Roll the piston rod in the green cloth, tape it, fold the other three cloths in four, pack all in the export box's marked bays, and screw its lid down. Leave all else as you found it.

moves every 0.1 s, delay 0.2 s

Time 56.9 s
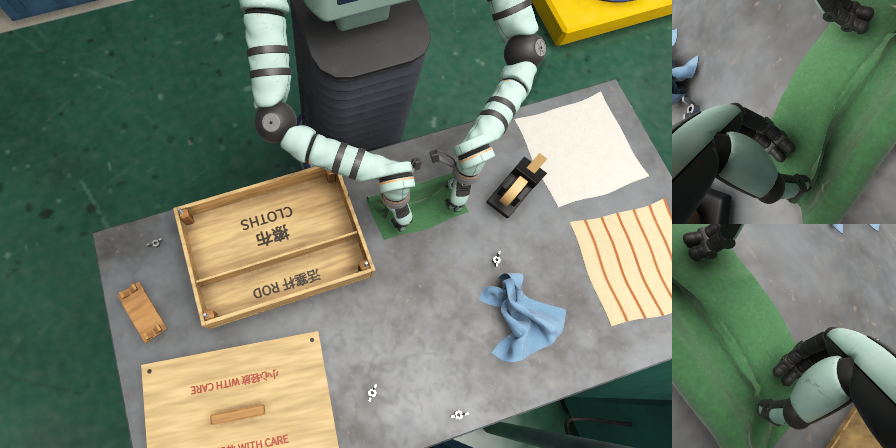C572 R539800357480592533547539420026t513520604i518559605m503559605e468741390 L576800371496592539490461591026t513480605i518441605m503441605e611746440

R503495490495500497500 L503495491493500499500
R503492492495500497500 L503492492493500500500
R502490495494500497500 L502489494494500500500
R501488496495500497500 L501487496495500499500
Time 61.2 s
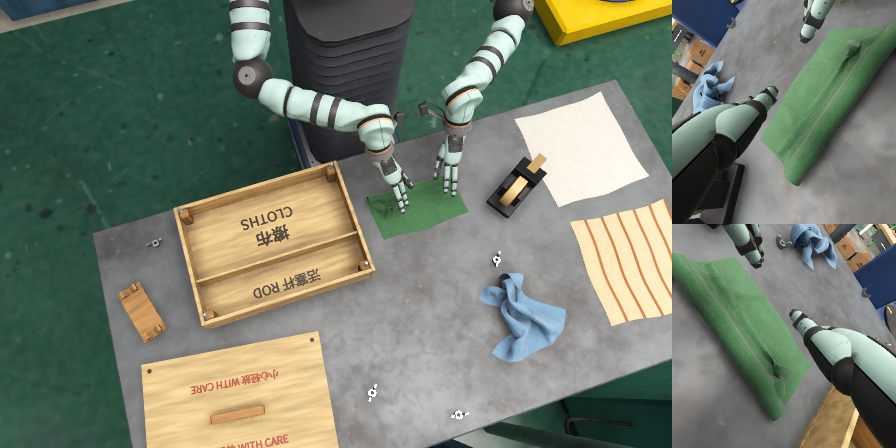C572 R533789374491599515550517415022t547588562i522616586m504629586e456739412 L570789388499599517489483598025t546413562i523380582m504371585e607744465

R499497503i501503496
hold
Ri500499500
Ri500502497
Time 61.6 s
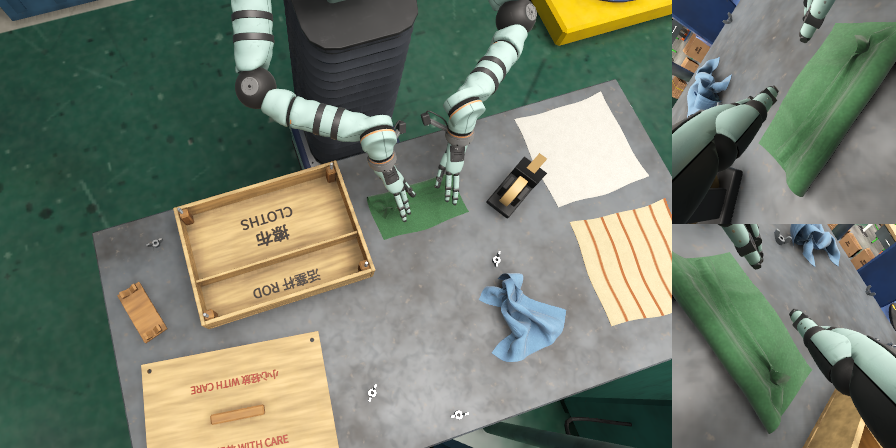C572 R534790372491598516550518415023t547588562i522618584m504629586e456739412 L571790385498598518489482598025t546413562i522380582m504371585e608744465

hold
hold
R500500500
R499501504498501498500 L498501503497499501500
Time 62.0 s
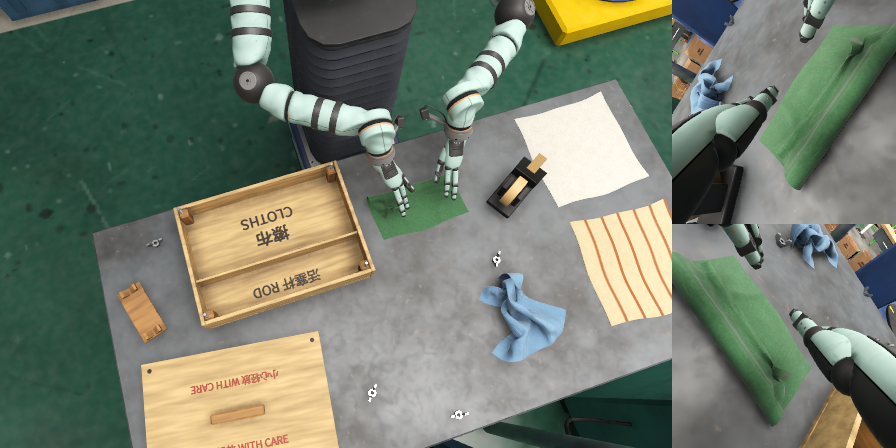C572 R534790373491598515550518415023t547588562i522618585m504629586e456739412 L571790386499598517489483598025t546413562i522380582m504371585e608744465

R499503506496502495500 L497504505494499502500
R500507507494502493500 L496507505491498502500
R501510507493502491500 L495510505489497503500
R501512508492503490500 L495512505488497504500
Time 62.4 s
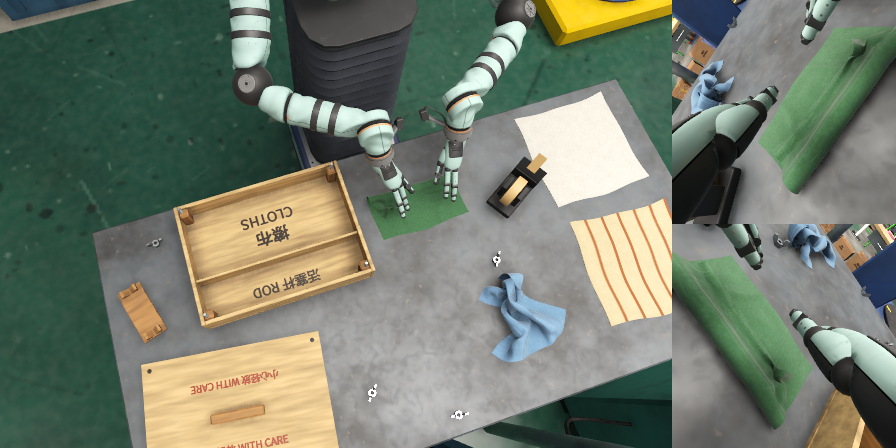C572 R534792374498599510549510413023t547588562i522618585m504629586e453742414 L569792386496599509488490599025t546413562i522380582m504371585e609747469

R501512508492503490500 L495512505488497504500
R501512508492503490500 L494512505488497504500
R501512508492503490500 L494512505488497503500
R501512508492503490500 L494513506488497503500
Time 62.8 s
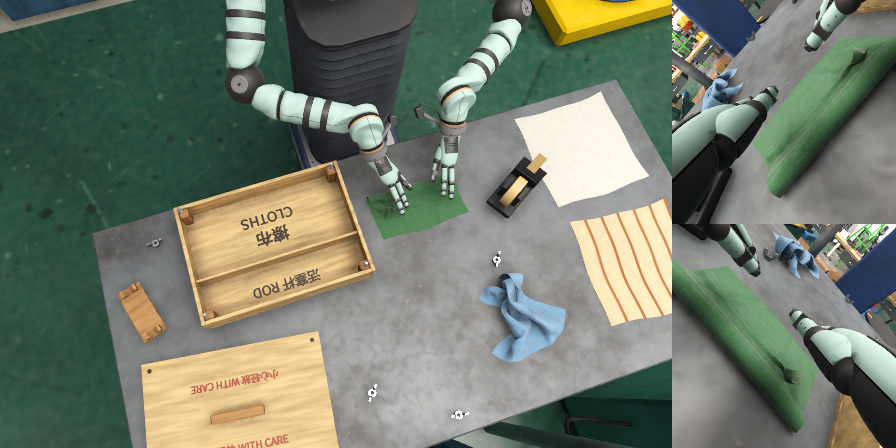C572 R535797376511599500546495411023t547588562i522618585m504629586e447750420 L567797387491599493484505599025t546413562i522380582m504371585e609755477

R500512508492503490500 L494513506487497504500
R501513508492503490500 L494512505487497504500
R501514508492503490500 L494513505488497504500
R500515508493503491500 L495516506490497503500
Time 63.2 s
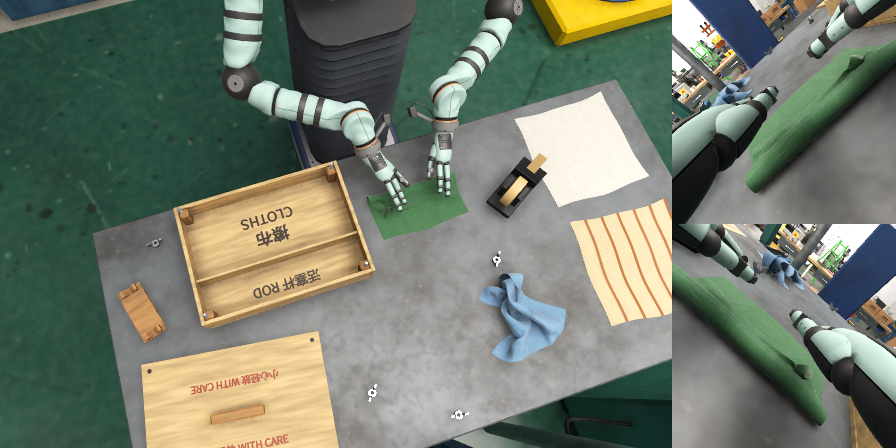C572 R536803379526596487540478411023t547588562i522618585m504629586e444759428 L565803389487596474478523595025t546413562i522380582m504371585e606762486

R500516508495503493500e501514518 L496516506492498502500
R499513506 L497512505495499501500
R499508504498500499500 L499508503
R499503502499500500500
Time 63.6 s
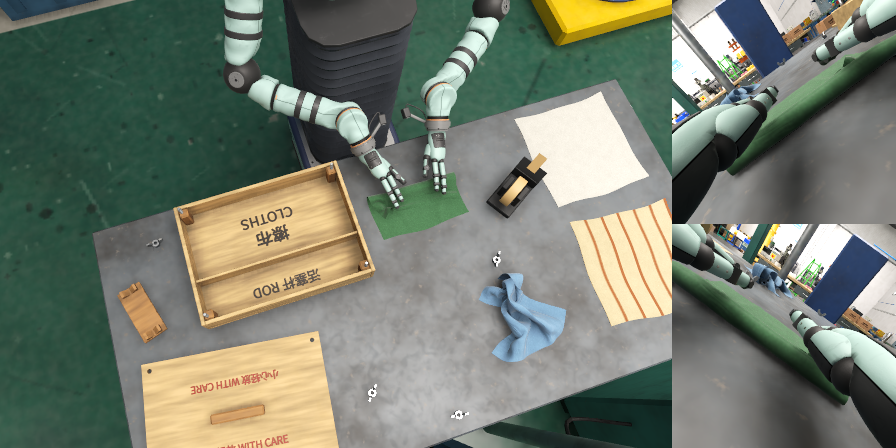C572 R537810382536591478532466412023t547588562i522618585m504629586e444765436 L562810390484591461474534590025t546413562i522380582m504371585e601768492

hold
L500499501
hold
hold
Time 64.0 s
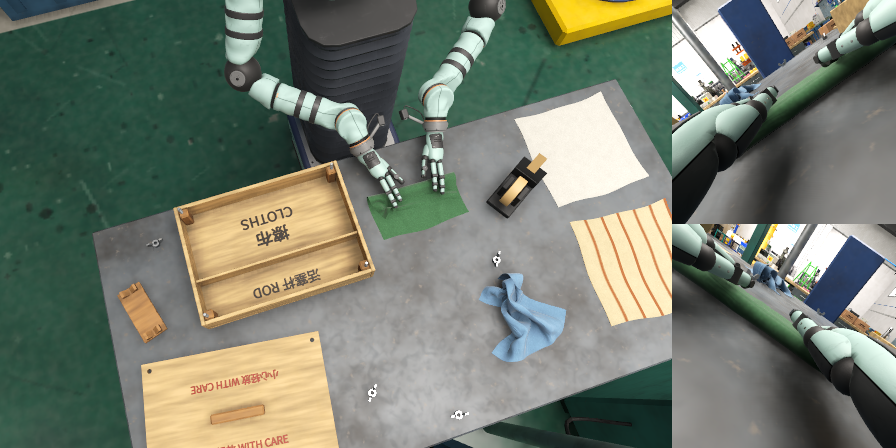C572 R536812382537590477532465412023t547588562i522618585m504629586e444766437 L562812391484590460474535590025t546413562i522380582m504371585e600769493

hold
R500500501 L500499501
R500501501 L500500501
R500501501 L499501502
R499501502 L499501502
R499501502i500500499
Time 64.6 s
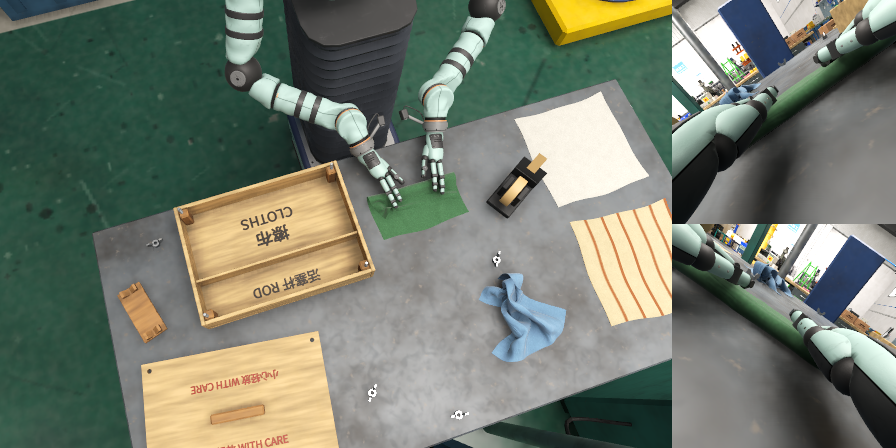C572 R536812382537590477532465412023t547588562i522618584m504629586e444766437 L562812391484590460474535590025t546413562i522380582m504371585e600769493

Ri500500499 L500499501
Ri500501498
hold
Ri500501497
Ri500501496
Ri500501496
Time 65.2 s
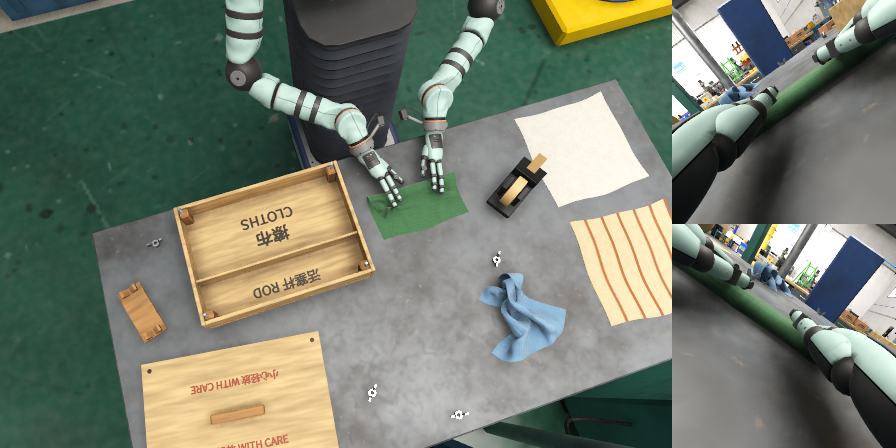C572 R536813383537590477532465412024t547588562i523620583m504629586e444766438 L562813391484590460474535590025t546413562i522380582m504371585e600769493

Ri500502496
Ri500501499 L499499501500500501500
R501498501501500499500 L499499501499499503500e501499499
R501498501501501498500i500499502 L498498500499498504500
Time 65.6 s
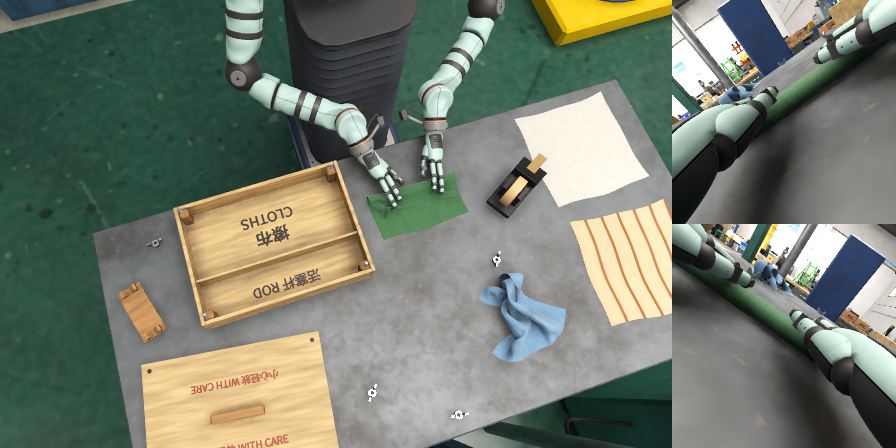C572 R536813383537590477532465412025t547588562i523622579m504629586e444766438 L562813391484590460474535590025t546413562i522380582m504371585e600769493

R501497502501501497500 L497498501499499505500
R499497505 L497498504
R498497507i500500501 L498497507500499501500
R498498509 L497497509
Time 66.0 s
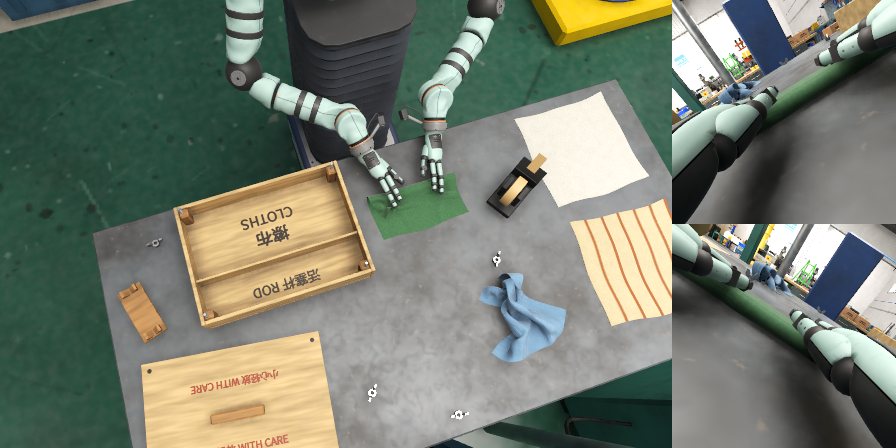C572 R537812383539589479530465411024t547588562i523621581m504629586e444767439 L561813391479589459470534589025t546413562i522380582m504371585e600769494

R497498509 L497497509
R497497508 L498498509
R497497508 L497498509
R497498509 L497498508
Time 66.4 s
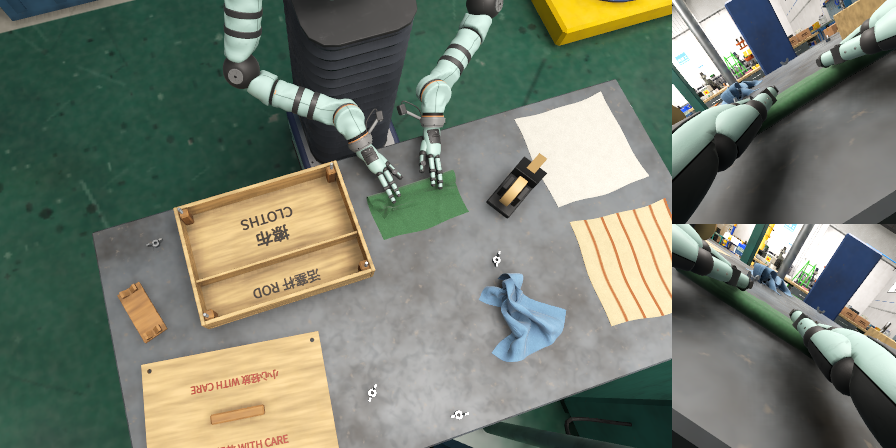C572 R535812387539589478530465411024t547588562i523621581m504629585e442768441 L560812395479589459469534589025t546413562i522380582m504370584e600770497

R498498509 L497498508m500502502
R498498508 L497498509
R497498508 L497498509
R497498509 L497497508m499502503
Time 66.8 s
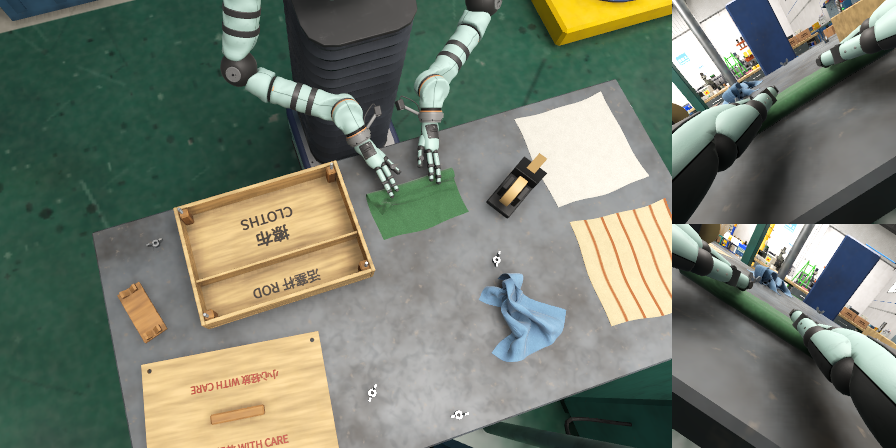C572 R534811390539589478530465411025t547588562i523621581m504630585e440769443 L559811398479589459469534589025t546413562i522380582m504370584e600771500

R498497509m499498502e496500501 L498498508
R498497508 L498498508
R498498508 L497498508
R498498507m499499502 L498498507
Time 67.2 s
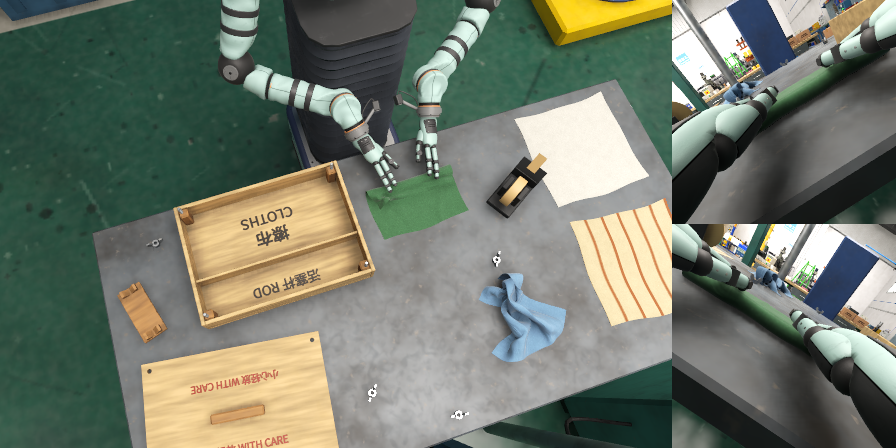C572 R533811394539589478530465411025t547588562i523621581m504629585e438769444 L558811402479589459469534589025t546413562i522380582m504370585e599772503

L499498505
R499499502 Lm500502502
hold
Rm500499501
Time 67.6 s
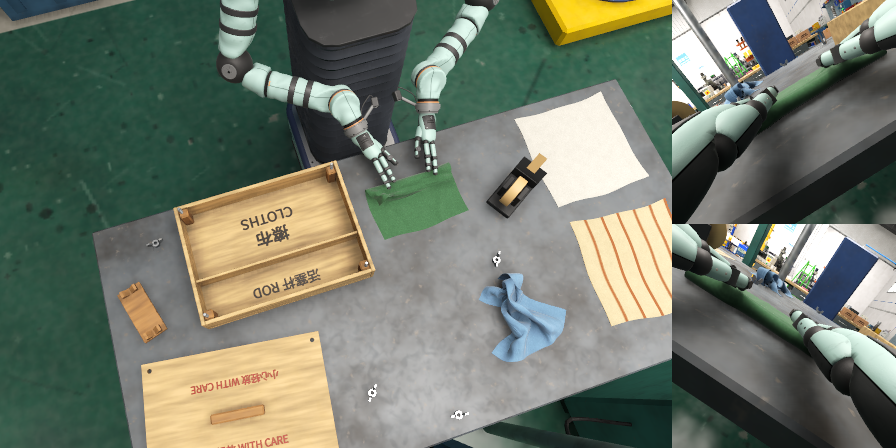C572 R533810395539589478530465411025t547588562i523621581m503629585e437769446 L557810404479589459469534589025t546413562i522380582m504371585e599773505

Rm500498502
Rm500498501
Lm499502502
R501499499 L500499499
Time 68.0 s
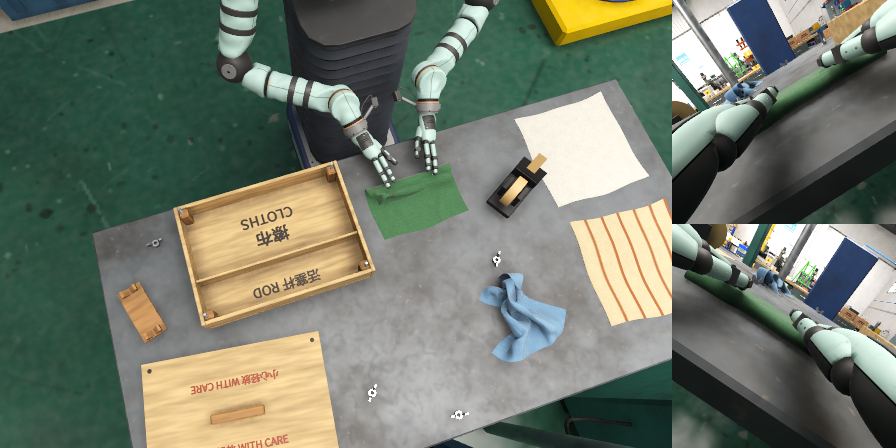C572 R533810395539589478530465411024t547588562i523621581m504629586e437769446 L557810403479589459469534589025t546413562i522380582m504371586e599773505

R501499497 L501500497
R502499495 L501500495
R502500494m500499502 L502500494
R502501494 L502500494e504496491
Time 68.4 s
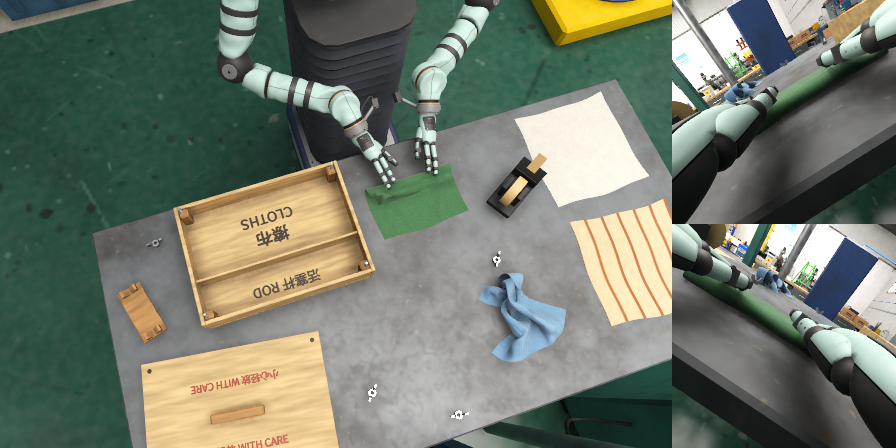C572 R533811394539589478530465411024t547588562i523621581m504628585e438769445 L557811402479589459469534589024t546413562i522380582m503372586e599772503

R502500494 L502500494e504496491
R502500494 L502499493m500499499e501498493
R502500494 L502499493e499498494
R502499493 L502499494e500498494
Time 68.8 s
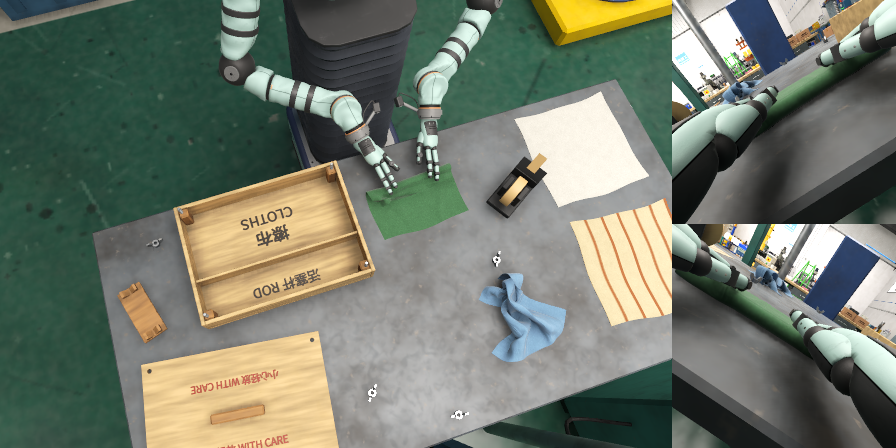C572 R534811390539589478530465411024t547588562i523621581m504628587e440769443 L559811398479589459469534589024t546413562i522380582m503372587e600771500

R502500493m499500500 L502499494m501499499e500498494
R503500494m500501499 L502500493
R502499494 L502499493
R502499493 L502499494
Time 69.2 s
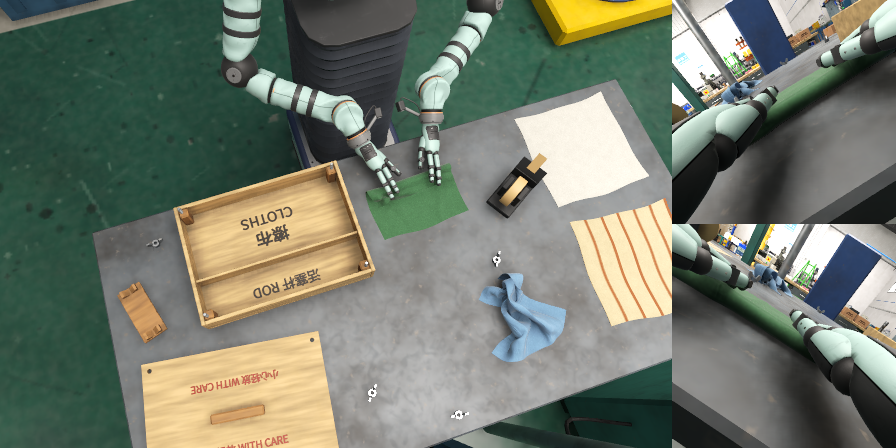C572 R535812388539590479530465411024t547588562i523621581m503628587e441768441 L560812396479589459469534589025t546413562i522380582m504371586e600771497

R502500494 L502500494
R501500496 L502499495
R501499497 L501499498
L500499500
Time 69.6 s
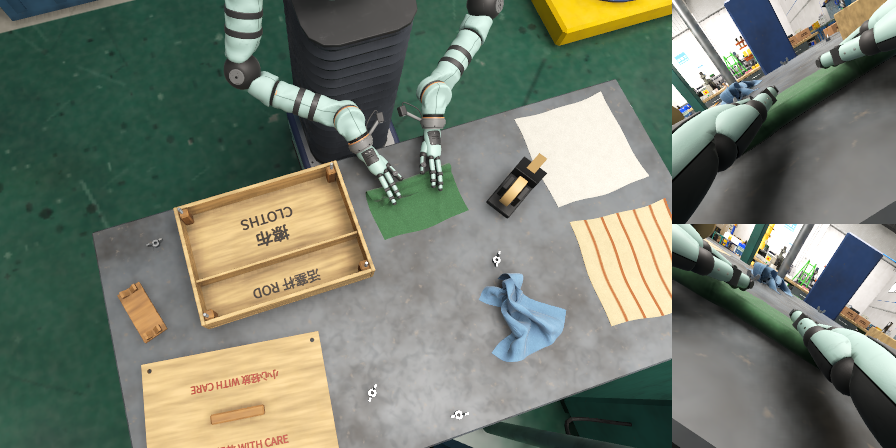C572 R536812385539590479530465411024t547588562i523621581m504629586e443767439 L560812393479589459469534589025t546413562i522380582m504371586e600770495

hold
hold
R499498503499500499500 L499498503499500500500
R499497504498500498500 L499497505497500500500
R499496505497501496500 L497496508495500500500
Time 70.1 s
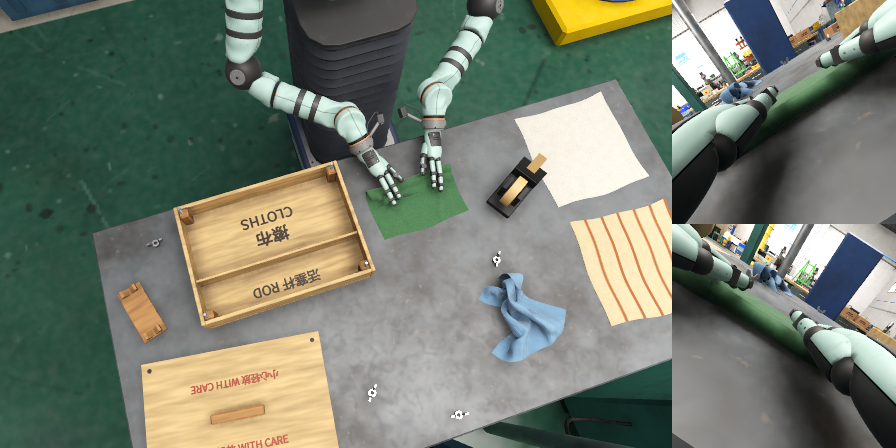C572 R536812384540589478530465411024t547588562i523621581m504629586e443767440 L560812393479589459469534589025t546413562i522380582m504371586e600770495

R499495506496501496500 L497496511494500499500
R498496508496500496500 L497497512495500499500
R497498509496500496500 L497498512495500499500
R496498509496500497500e495504510 L498498511495500500500
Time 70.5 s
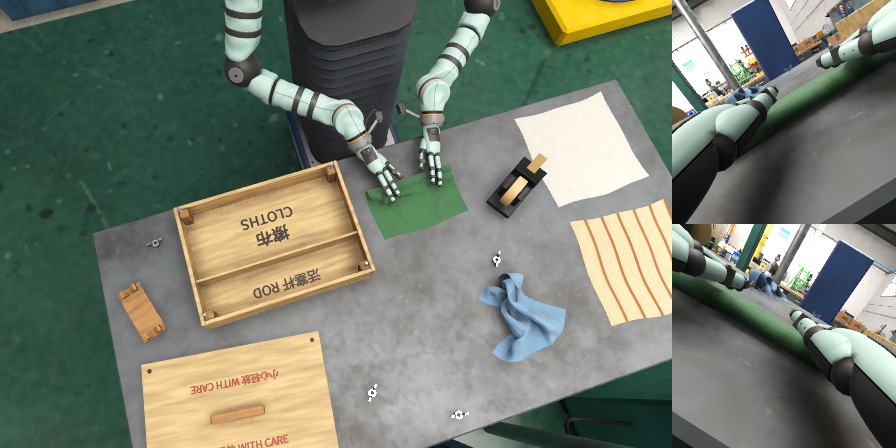C572 R536811386544586474528459413024t547588562i523621581m504629586e441770444 L559811396480586453470540586025t546413562i522380582m504371586e598772501

R495499510496500498500e494504509 L499499511496500500500
R495502509497500498500 L499502510497500500500
R497504507498500499500 L498504508497500500500
R498503504 L498503505
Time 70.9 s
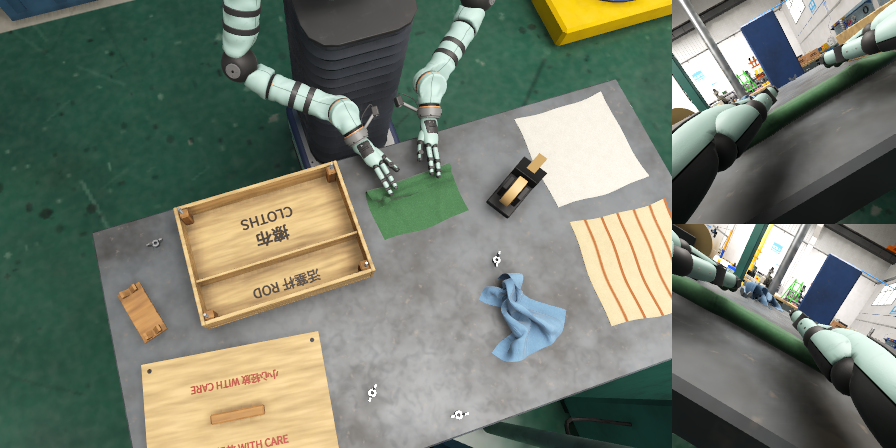C572 R534811390547583469526454415024t547588562i523621581m504629586e439772449 L559811400480583447470546584025t546413562i522380582m504371586e596775507

R499503502 L500503502
L500501501
hold
hold
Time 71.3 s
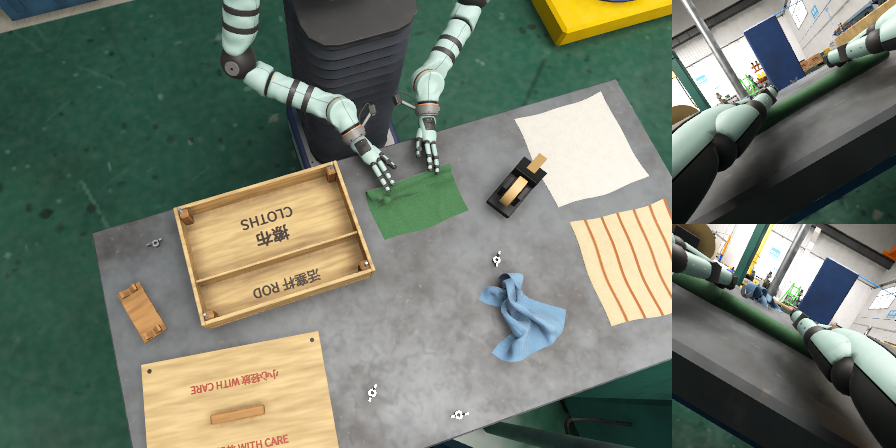C572 R534813391548582468526452416025t547588562i523621581m504629586e439772450 L558813402480582446470548583025t546413562i522380582m504371586e595775509

R499500501 L500500501
R500501501 L500501501
R500500500 L501500499
R501499498 L501500497m499501501
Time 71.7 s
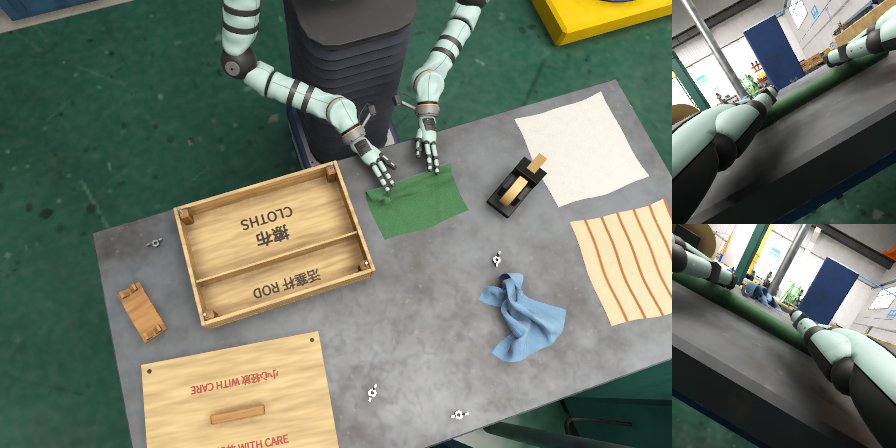C572 R534813391548582468526452416025t547588562i523621581m504630585e439773451 L558813402480582446470548583025t546413562i522380582m504370585e595776509

R502500495 L502499494
R502500493m499498501 L502499492m499502502
R502499494500500499500m499498502 L502499492
R502499494 L503499493
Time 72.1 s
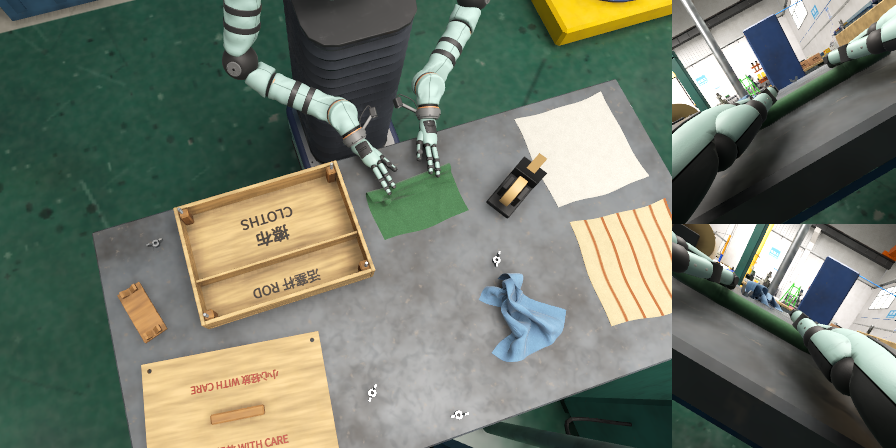C572 R534814389548582468526452416025t547588562i523621581m504629585e440772449 L559814399480582446470548582025t546413562i522380582m504371585e595775507

R502499494 L503499493e504496490
R502499494 L502499492e503496490
R502499493m499499501 L502499492
R502499493 L502500493m500499500
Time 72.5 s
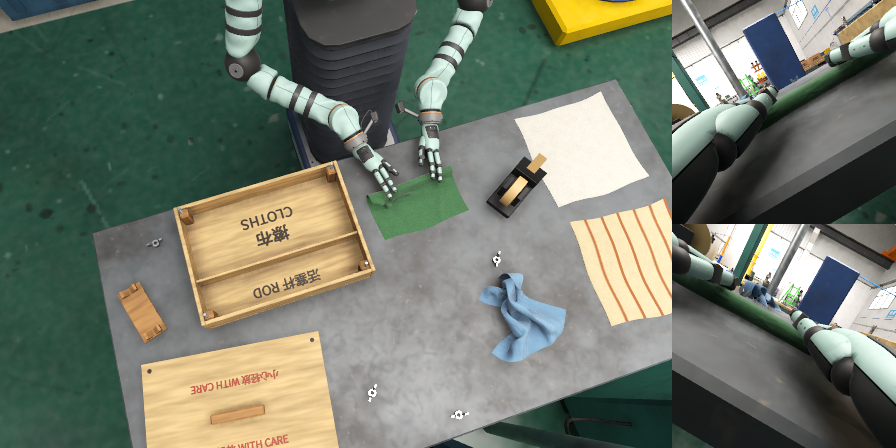C572 R535814386548581468525452416024t547588562i523621581m504628586e442772448 L560814396480582446470548582025t546413562i522380582m504372586e595774503

R502499494 L502499493
R502498494m500501499 L503498492
R502499494 L503499492m500501500
R502499494 L502500493m500501501
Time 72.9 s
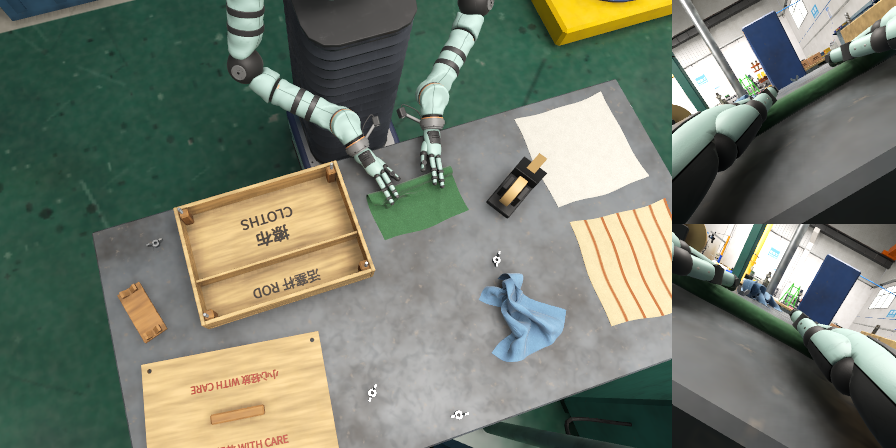C572 R537814383548581468525452416024t547588562i523621581m503628586e444771446 L562814392480581446470548582025t546413562i522380582m504370585e595773500

R501499495 L502500495
R501499497 L501501497
Lm499501499
Lm499501499
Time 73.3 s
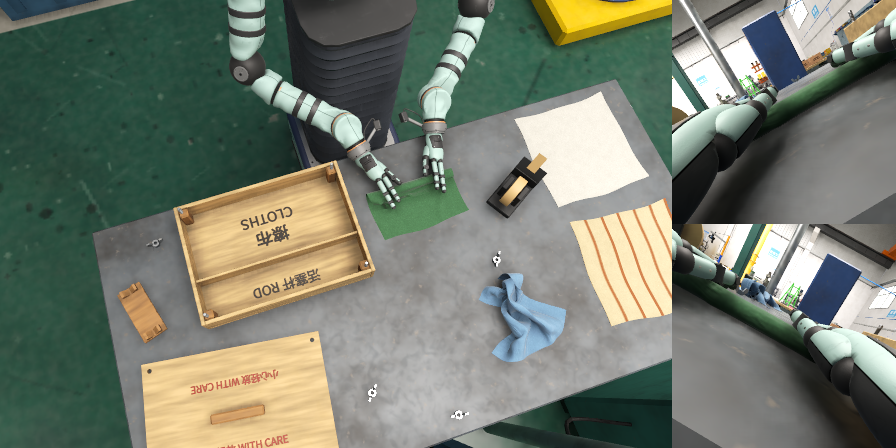C572 R537814380548582468525452416024t547588562i523621581m503629586e446771445 L563814389481581445470548582025t546413562i522380582m504371586e595773498

Lm499501498
Lm499501498
L500500500m499500497
Lm500499499
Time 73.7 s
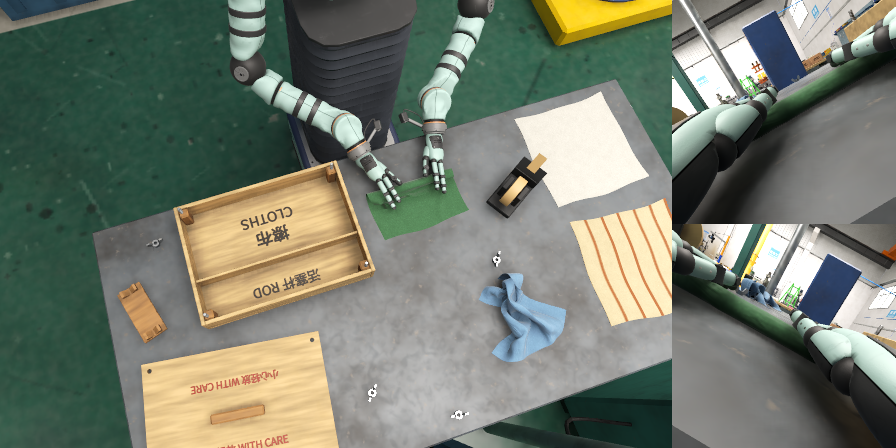C572 R537814380548582468525452416024t547588562i523621581m503629586e446771445 L563815389480582445470548582024t546413562i522380582m504372586e595773498

hold
Lm500499501
R499495501 L499495502m500500501
R499491501 L499491501
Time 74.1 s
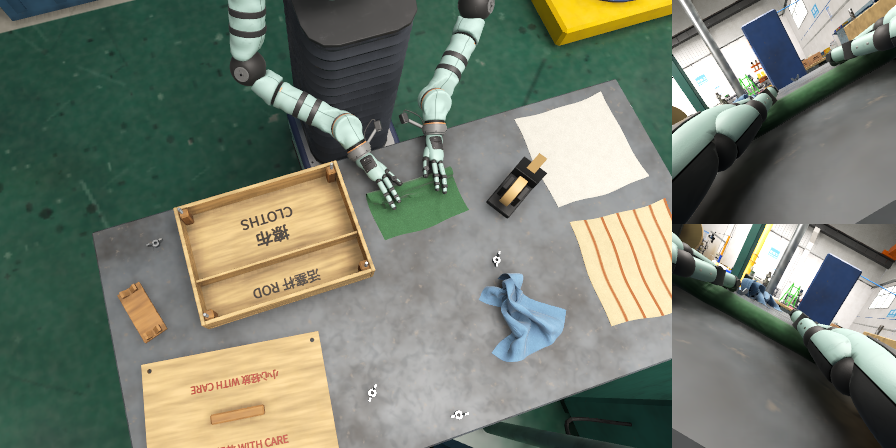C572 R537814380548582468525452416024t547588562i523621581m503629586e446771445 L563814389480582446470548583025t546413562i522380582m503371585e595773497

R500485500500500501500e495494490 L500485500501501499500
R500480499501500502500 L501480500502501499500
R500479497503498506500 L502479498506502497500
R500480495505496510500 L503481497510503495500
